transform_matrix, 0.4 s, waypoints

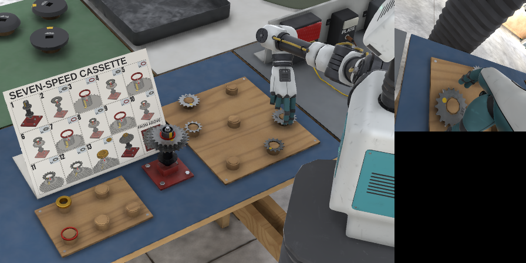R 230 -600 46, 0 2 -100, -31 95 2, 91, tips 15 -6 125, 24 100 126, 6 100 125, -10 41 66, -21 39 60. Base. Camera 120 1005 1296, 18 -74 -65, -97 -26 3
matrix: -0.952 -0.306 -0.004 0.230 -0.306 0.952 0.021 -0.600 -0.003 0.021 -1.000 0.046; gripper: 0.091; thumb: 0.015 -0.006 0.125; index: 0.024 0.100 0.126; middle: 0.006 0.100 0.125; ring: -0.010 0.041 0.066; little: -0.021 0.039 0.060
base: 0.000 0.000 0.000

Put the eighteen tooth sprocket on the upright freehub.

matrix: -0.952 -0.305 -0.004 0.231 -0.305 0.952 0.020 -0.598 -0.002 0.020 -1.000 0.026; thumb: 0.015 -0.005 0.124
